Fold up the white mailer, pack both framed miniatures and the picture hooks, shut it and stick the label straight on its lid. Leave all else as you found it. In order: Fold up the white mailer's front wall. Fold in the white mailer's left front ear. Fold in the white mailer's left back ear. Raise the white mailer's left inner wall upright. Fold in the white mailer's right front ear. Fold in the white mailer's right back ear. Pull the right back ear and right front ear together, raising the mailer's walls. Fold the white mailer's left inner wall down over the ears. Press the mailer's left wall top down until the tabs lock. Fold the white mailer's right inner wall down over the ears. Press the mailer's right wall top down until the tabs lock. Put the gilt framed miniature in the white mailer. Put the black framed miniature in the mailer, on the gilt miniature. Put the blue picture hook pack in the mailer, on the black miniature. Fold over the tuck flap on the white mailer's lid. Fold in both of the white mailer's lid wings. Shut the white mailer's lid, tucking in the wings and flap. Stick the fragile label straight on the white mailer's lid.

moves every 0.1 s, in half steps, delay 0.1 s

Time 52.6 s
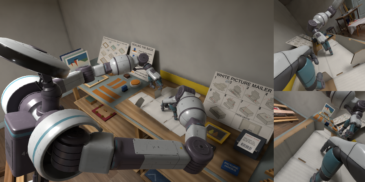C534 R534725504500600501438499579070t523496653i521618655m508554593e543669374 L519709554514598485434521572021t524470633i525413635m508445593e395658545

Ri500497500 L505510507
Rt499525502 L505512507
hold
hold
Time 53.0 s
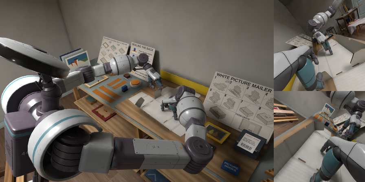C534 R534725504500600501438499579070t522496653i521618654m508554593e543669374 L519709554514598485434521572021t524470633i525413635m508445593e395658545

hold
L470504535
Rt498526502 L436504561
L411516565e426500519
L405534541499502501500e417506516
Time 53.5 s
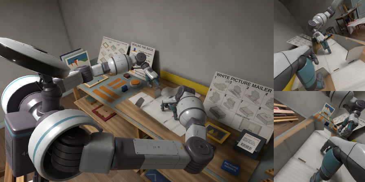C534 R534725504500600501439499579070t522496653i521619654m508554593e543669374 L510709561515598485434521572021t524470633i525413635m508445593e386658547

Ri500496501 L405546524e408514511
Rt498526501 L406552511499502501500e408518505
L408554508499504501500e411516502
L414556508e419516499
